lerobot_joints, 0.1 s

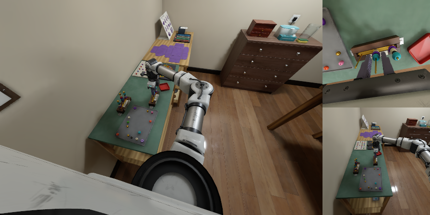R joints 14 88 -95 72 -90 84 -32, 816 229 86, 0 0 -100, 100 -1 0, 25. Torso joints 640. Base. Camera 243 19 665, 60 16 -79, 25 -97 0
{"j1.pos": 14.4, "j2.pos": 88.0, "j3.pos": -95.4, "j4.pos": 72.3, "j5.pos": -90.2, "j6.pos": 84.5, "j7.pos": -31.7, "grip.pos": 23, "t1.pos": 640.4, "forward.pos": 0.0, "left.pos": 0.0, "turn_left.pos": 0.0}

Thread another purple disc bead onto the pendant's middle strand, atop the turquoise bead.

{"j1.pos": 14.8, "j2.pos": 89.6, "j3.pos": -92.6, "j4.pos": 73.1, "j5.pos": -89.5, "j6.pos": 87.6, "j7.pos": -31.4, "grip.pos": 23, "t1.pos": 641.0, "forward.pos": -0.2, "left.pos": 0.1, "turn_left.pos": 0.0}
